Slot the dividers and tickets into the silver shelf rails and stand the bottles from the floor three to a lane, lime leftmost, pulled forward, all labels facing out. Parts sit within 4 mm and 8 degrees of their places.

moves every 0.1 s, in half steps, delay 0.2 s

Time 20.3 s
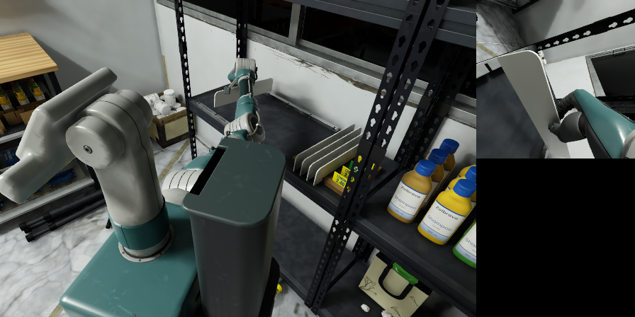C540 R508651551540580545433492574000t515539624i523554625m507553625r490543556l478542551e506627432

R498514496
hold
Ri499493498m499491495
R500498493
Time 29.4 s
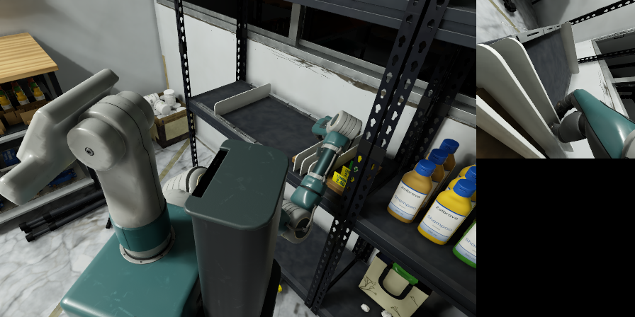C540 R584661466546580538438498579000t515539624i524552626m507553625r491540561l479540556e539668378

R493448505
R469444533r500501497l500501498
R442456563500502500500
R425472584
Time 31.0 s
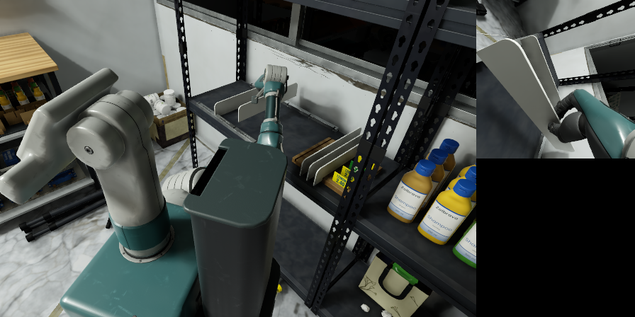C540 R533647527542580544435492576000t515539624i524552626m507553625r490543556l478542551e522648417

R491530504
R498518496500498500500
R499508497
hold
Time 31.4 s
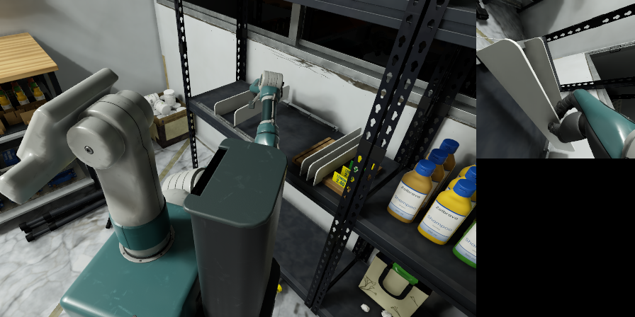C540 R531654529540580546433491574000t515539624i524552626m507553625r490543556l478542551e521649417

hold
hold
hold
R498498499500502500500
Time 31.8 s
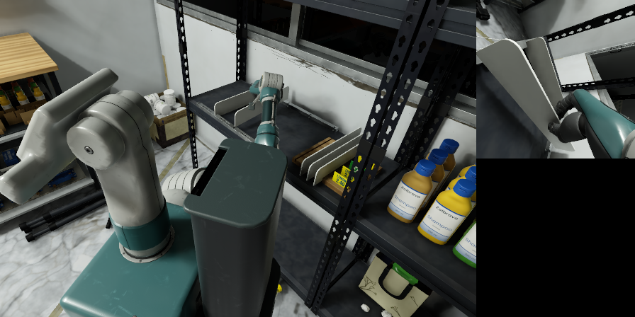C540 R531655530539580546433491573000t515539624i524552626m507553625r490543556l478542551e521650417

R498498499501504498500
R500498500499506497500
R500498500499508497500
R498496499499506497500
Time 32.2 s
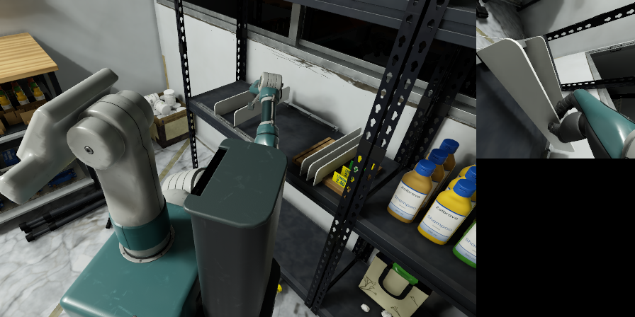C540 R531655530541579545435492575000t515539624i524552626m507553625r490543556l478542551e521650417

R499496497499506497500
hold
R498498499
hold
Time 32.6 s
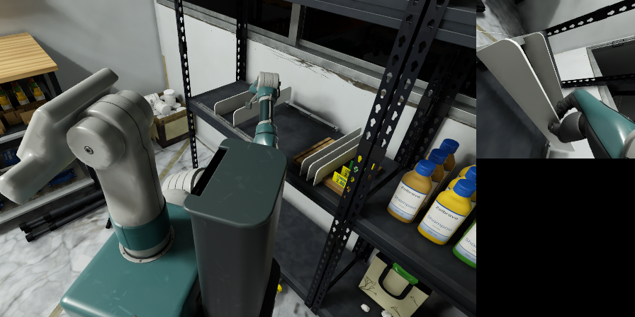C540 R531655530544579542438493578000t515539624i524552626m507553625r490543556l478542551e521650417

hold
hold
R499500497
R501502498501500498500
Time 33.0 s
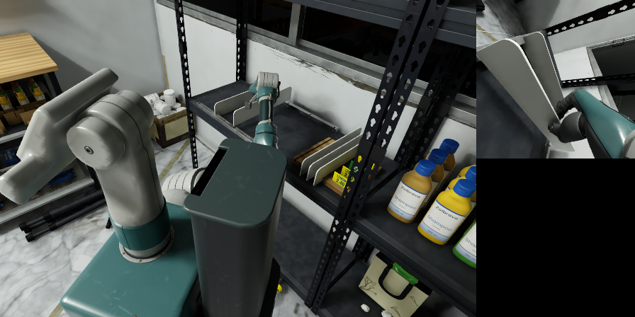C540 R531655530544579542438493578000t515539624i524552626m507553625r490543556l478542551e521649417

R501506498
R499508497
R499508497
R498508496
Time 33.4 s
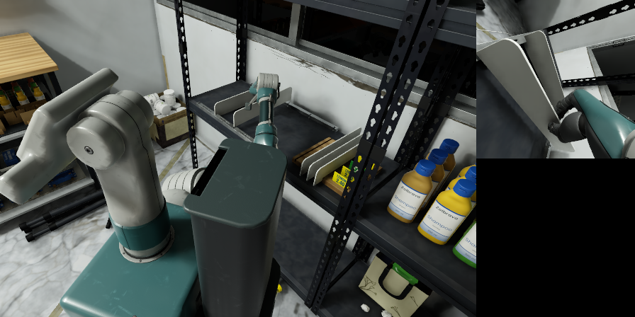C540 R532656530545578543438493578000t515539624i524552626m507553625r490543556l478542551e521650417

R496508495
R496506495
R498504496
R498502499499500502500
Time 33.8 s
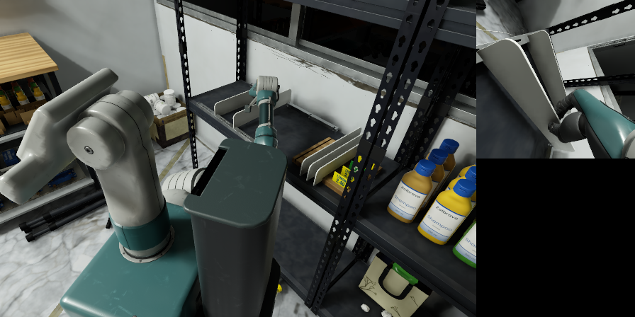C540 R531658530545578543438493578000t515539624i524552626m507553625r490543556l478542551e521652416

R498502499
R498502499m499494497
R499502497
R500502496499500502500
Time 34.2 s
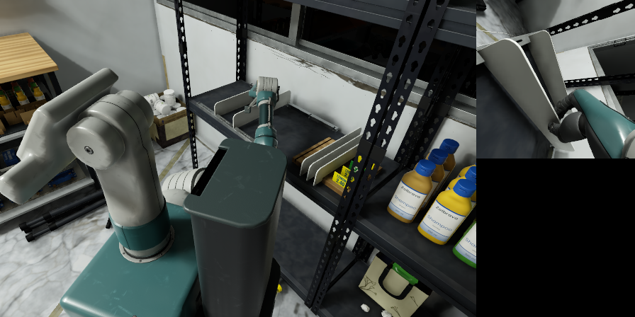C540 R531659530544579542438493578000t515539624i524552626m507553625r490543556l478542551e521652416

R501502498
R500502500
R499504502497500501500
R500506500
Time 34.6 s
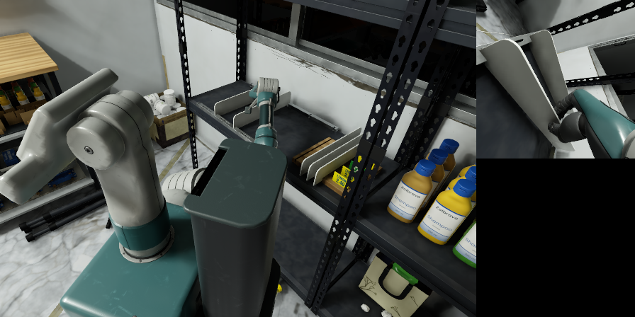C540 R531660530544580542438493578000t515539624i524552626m507553625r490543556l478542551e521652416

R501506498499500502500
hold
hold
hold
